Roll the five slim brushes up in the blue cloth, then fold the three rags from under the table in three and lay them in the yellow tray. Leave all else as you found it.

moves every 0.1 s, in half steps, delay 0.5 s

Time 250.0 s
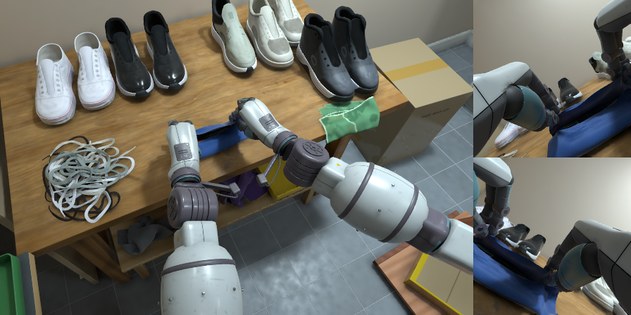C556 R504662393460568561463427558000t521547654i530564655m505560654e632646281 L467661376480569569519572434000t521447653i530432655m506441654e498651208

R505504488 L507504488502500501500
R503502489502500501500e504506486 L503502491
R503500495 L502500493502500501500
hold
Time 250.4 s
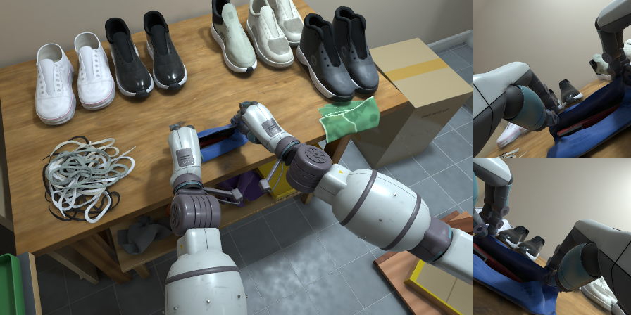C556 R505662391459566563464425556000t521547654i530564655m505560654e632648277 L468661373479567571519574436000t521447653i530432655m506441654e502652205

R502500499
hold
hold
hold
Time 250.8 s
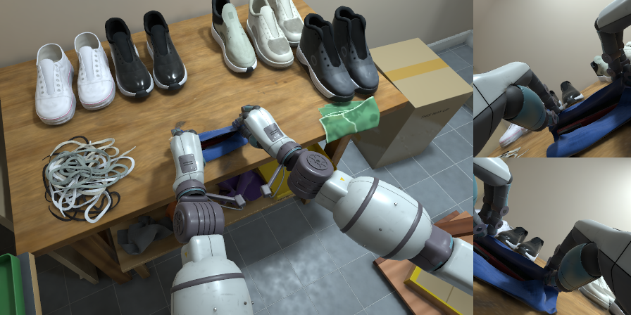C556 R506662388459565564465424555000t521547654i530564655m505560654e632649272 L470662371478565573519576438000t521447653i530432655m506441654e505653203

L503496495t502484495i500511496m501503499
L503492491498500499500t501496498i500502498m500493501
L503486489491500497500t501519501i500484500m499479502
L500480492481500493500t501527501i500473500m500469501
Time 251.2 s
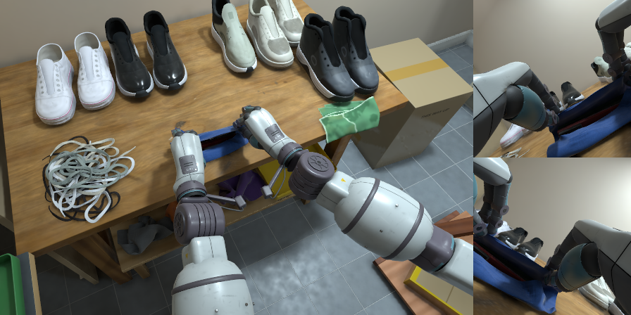C556 R507662388459564564465424554000t521547654i530564655m505560654e633649272 L470662371478564573518576438000t521447653i530432655m506441654e506653202

L499480498477502492500t500534500i500476500m500469500e416476504
L499484504474502491500i500484499e415472515
L498488507472500492500e426472526
L498488509472500492500
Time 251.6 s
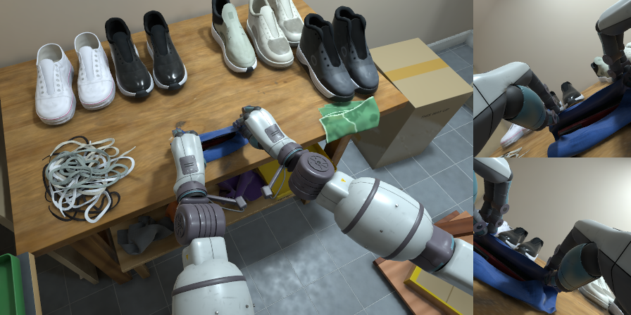C556 R507662388459564564465424554000t521547654i530564655m505560654e633649272 L470661370478565573519576438000t521447653i530431655m506439654e505653201

L498488509472500492500t500501500m500499500
L497490509474500491500
L497490511474500491500
L495492512472500492500
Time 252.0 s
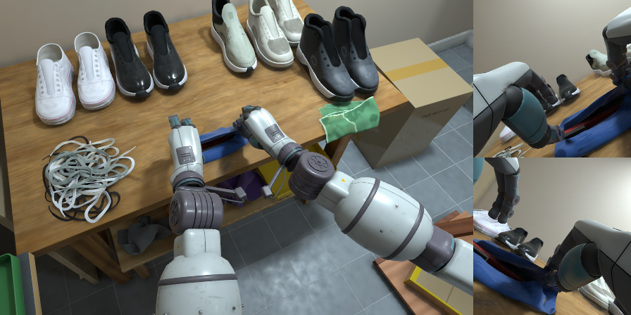C556 R507662388459564565465423554000t521547654i530564655m505560654e633649272 L470657369482578560522563425057t521481653i530404654m506403655e488648204

L495490512472502492500
L497492511474502491500
L495492512474500491500
L496496514472500492500
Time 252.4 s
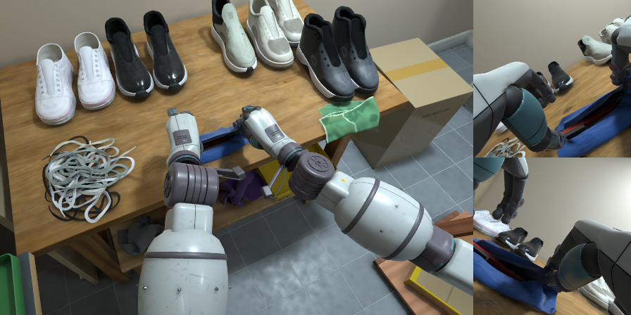C556 R507662388459564565465423554000t521547654i530564655m505560654e633649272 L470656370487589544526546415060t521483653i530402654m506402655e479643212

L494496516473500493500
L494500521475500493500
L494502523474500491500
L492502523474500491500
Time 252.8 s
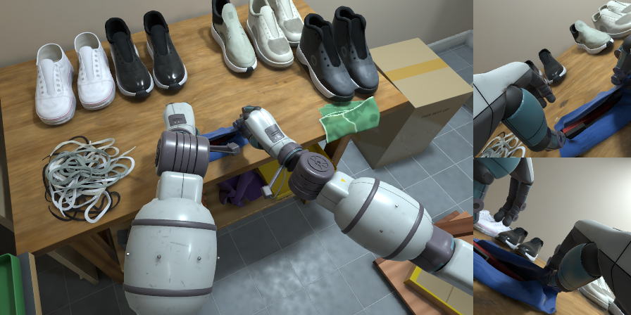C556 R507662388459564565465423554000t521547654i530564655m505560654e633649272 L470655371492596528527529408060t521483653i530402654m506402655e474638220

L492504523474500491500
L492506523475500493500
L494504516480500496500
L495502512486500496500
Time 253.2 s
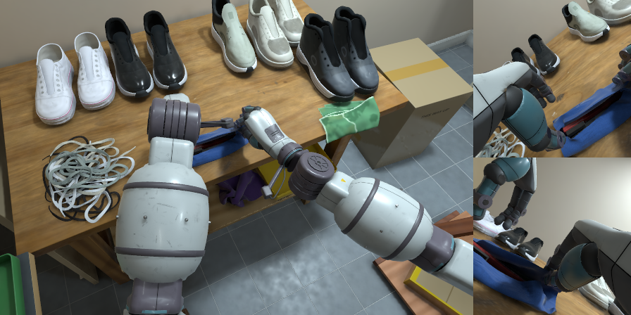C556 R507662388459564565465424554000t521547654i530564655m505560654e633649272 L469655374497600509528509405060t521483653i530402654m506402655e472632233

L499500504493500498500
hold
L500500500
hold
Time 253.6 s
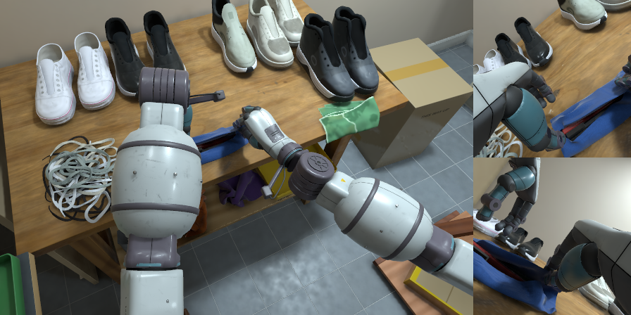C556 R507662388459564565465424554000t521547654i530564655m505560654e633649272 L467656378504599488528487405060t521483653i530402654m506402655e473623249

Lt500501500i500498500m500498500
L504500499502498501500t500505500i500495500m500495500
L509502495505496503500t500508500i500492500m500492500
L516506491507496502500t500511500i500490500m500490500
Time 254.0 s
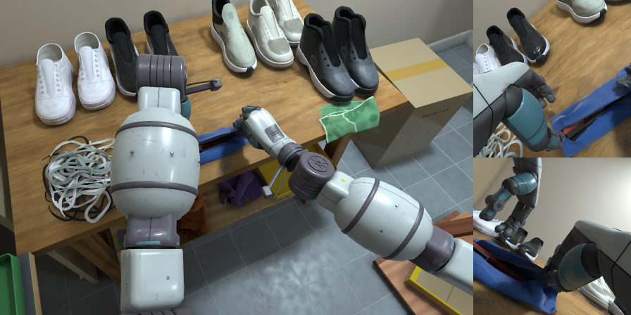C556 R507662388459564564465424554000t521547654i530564655m505560654e633649272 L467656379505598483528482406060t521483653i530402654m506402655e473621252

L520508490509494503500t500511500i500489500m500489500
L522508489509494503500t500511500i500489500m500489500
L520508490509494503500
L516514491509496503500
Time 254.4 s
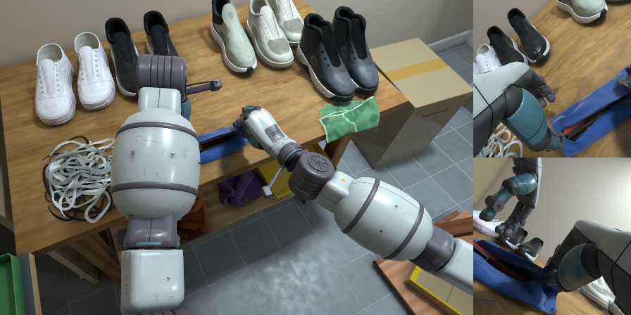C556 R507662388459564564465424554000t521547654i530564655m505560654e633649272 L468656379504599484529484406066t521485653i530398654m506398655e473622250

L515522494509496503500
L511528495509498503500
L509532495507500502500e504514478
L505534496504500501500e501510483
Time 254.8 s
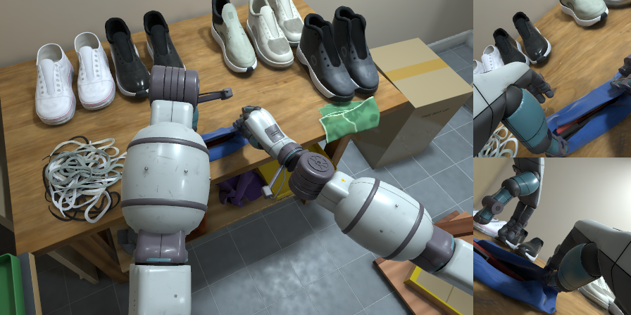C556 R507662388459564564465424554000t521547654i530564655m505560654e633649272 L471657377503599490533490406090t521497653i530386654m506387655e475626246

L504534499502500501500
L504536499
L502534499
L500526500502500499500
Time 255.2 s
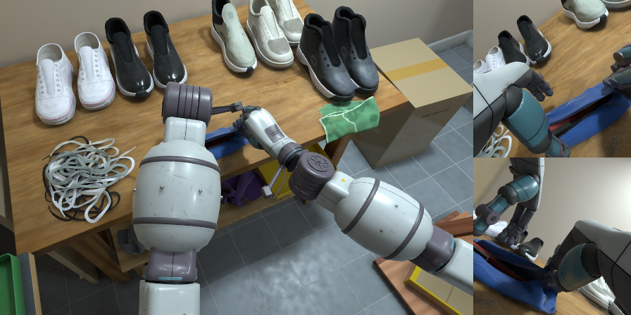C556 R507662388459564564465424554000t521547654i530564655m505560654e633649272 L474662376501600497535497406098t521501653i530383654m506383655e477631241

L500518500
L500508500
L500502500
hold
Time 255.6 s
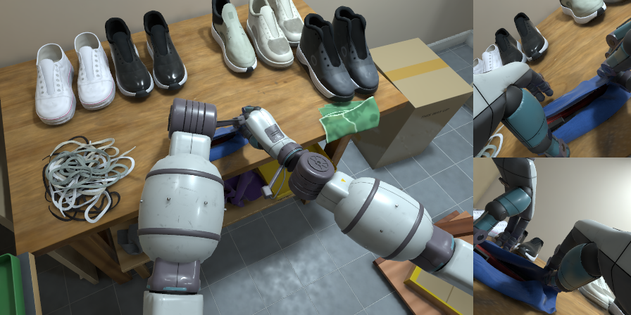C556 R507662388459564564465424554000t521547654i530564655m505560654e633649272 L475669376500600499535499406098t521501653i530383654m506383655e478633238

hold
hold
hold
hold
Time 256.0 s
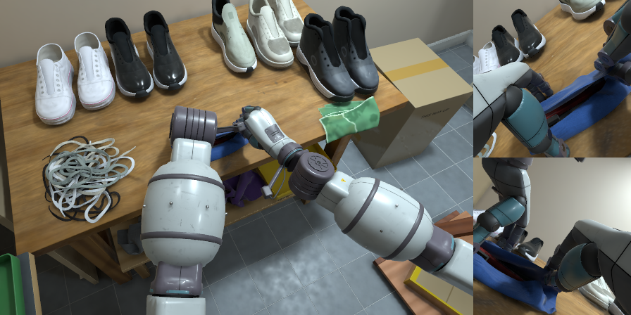C556 R507662388459564565465423554000t521547654i530564655m505560654e633649272 L475673376500600500535500406098t521501653i530383654m506383655e479634237

hold
L498498501
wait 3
L501500502t500497500i500504500m500503500
Lt500495500i500506500m500505500
L499500502498500501500i500506500
L499500502t500496500i500505500m500505500
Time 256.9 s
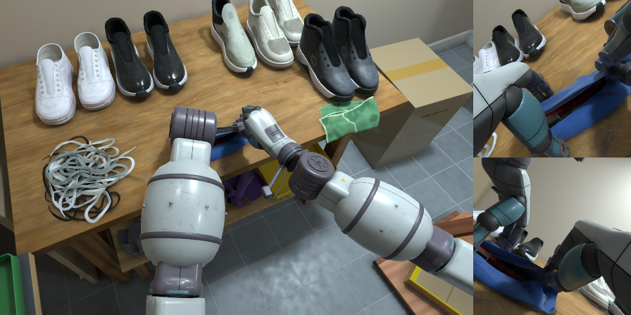C556 R507662388459564564465424554000t521547654i530564655m505560654e633649272 L475673376500600500535500406098t521501653i530383654m506383655e479634237

L499498504t500496500m500504500
L499498504499500498500t500497500i500503500m500501500
Lt500494500i500505500m500502499
L499500502498500501500t501490500i500508500m500503499
L501502502498500501500i500507500m500504500
Li500505500m500504500
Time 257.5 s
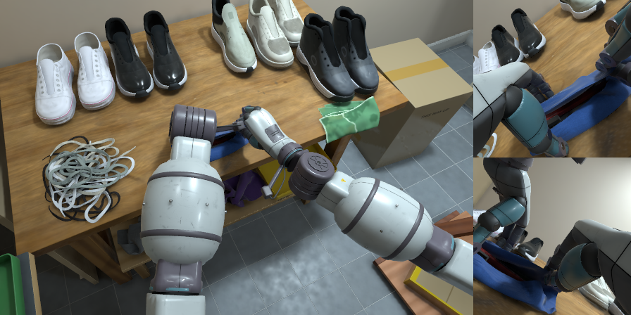C556 R507662388459564565465423554000t521547654i530564655m505560654e633649272 L475673376500600499535499406086t521496653i530390654m506389655e479633238

L499500498t500497500i500504500m500504500
Lt500498500i500503500m500503500
hold
Lt500499500
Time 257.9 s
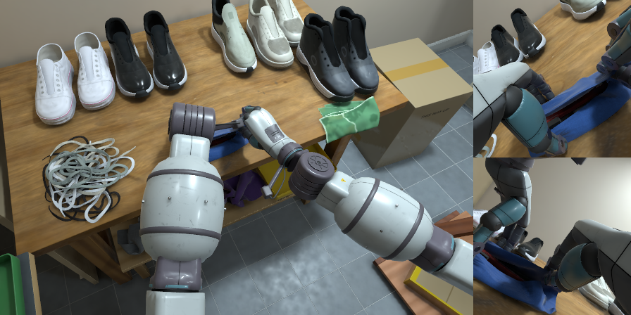C556 R507662388459564564465423554000t521547654i530564655m505560654e633649272 L475673377500600498535498406075t521490653i530396654m506392654e479633239

hold
hold
Lt500499500i500502500
L499500502498500499500t500496500i500504500m500501500
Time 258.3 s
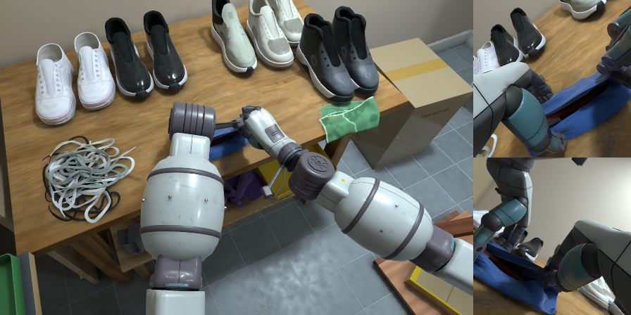C556 R507662388459564564465423554000t521547654i530564655m505560654e633649272 L475672377500600498535498406069t522487653i530398654m506396654e479632239

L499498504493500498500t500492500i500507500m500502500
L498496507491500497500t500490500m500503500
L498496507488500495500i500507500m500503500
L498496507488500495500t501491500i500507500m500503500
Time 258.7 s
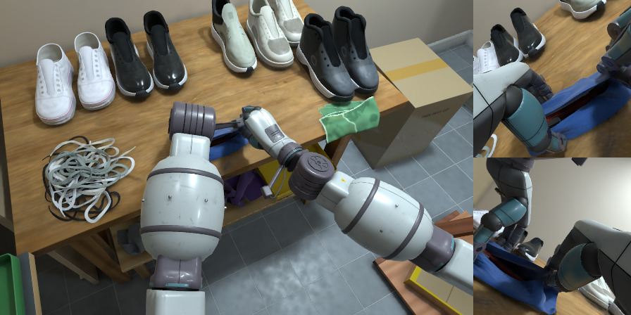C556 R507662388459564564465424554000t521547654i530564655m505560654e633649272 L475673377500600498535498406069t522487653i530398654m506397654e479632239

L500498508488500495500t500490499i499508499
L498498507488500495500m500503500
L498498507488500495500
L498498507491500497500t501493500i500506500
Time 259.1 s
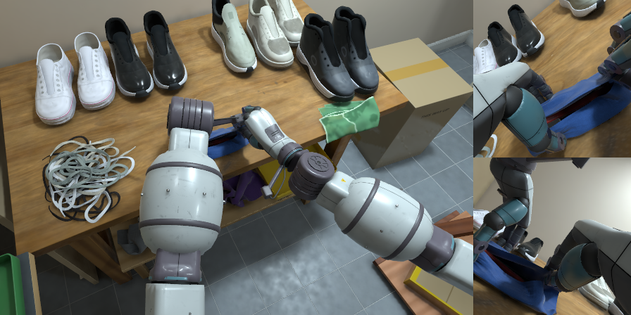C556 R507662388459564565465423554000t521547654i530564655m505560654e633649272 L474672378502600494535494407066t521486653i530400655m506398654e479631242

L498498507491500497500t501495500m500502500
L499498504493500496500t501494500i500506500m500502500
Lt501493499i500506499m500503499
Lt501492499i500507499m500503499
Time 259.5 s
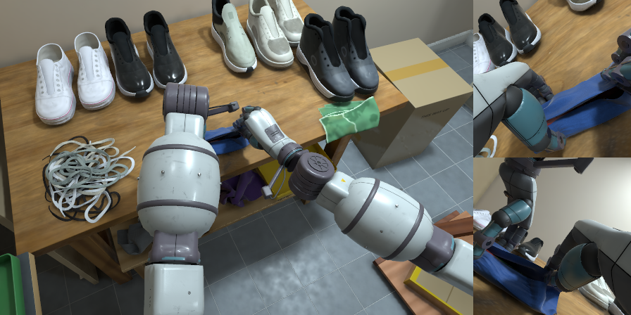C556 R507662388459564565465423554000t521547654i530564655m505560654e633649272 L474671379506599485535484408062t521484653i530402654m506401654e479627249

L498500501m500503500
Lt500494500i500506500
hold
L500502500t500496500i500504500
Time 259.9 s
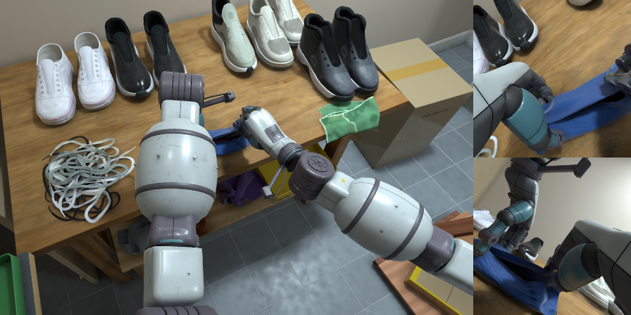C556 R507662388459564564465424554000t521547654i530564655m505560654e633649272 L474670380509597477534476409056t521480653i530405655m506403654e480623254

hold
Lt500497499m500501500
Lt500498500i500503500
R501498498t502512496i500494498m500503500
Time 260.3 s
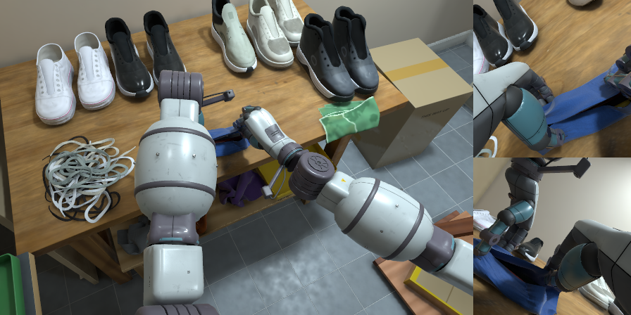C556 R507662388459564565465423554000t521547654i530564655m505560654e633649272 L474670380509597477534476409052t522478653i530407654m506406654e480623254

R504494493t500486501i500520503m500526504 Lt500499500i500502500
R506486486498500499500t500459500i500543501m500548502
R507480481492500494500t501451499i499546500m501548499
R504476486485500492500i499528498m501530497
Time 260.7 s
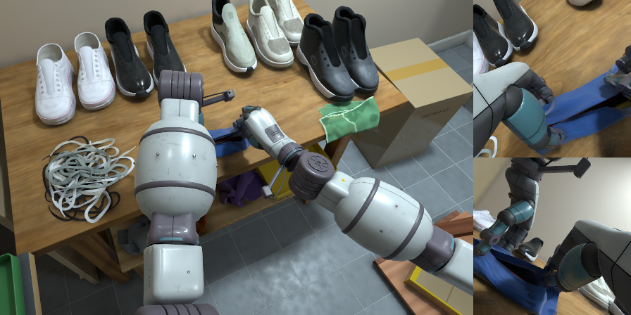C556 R507662388459564564465423554000t521547654i530564655m505560654e633649272 L474670380509597477534476409050t521478653i530408655m506407654e480623254

R500478494478500490500i500517497m501514498
R496484499475498487500i500508498
R491486505473498487500e514454581
R490488507471498488500
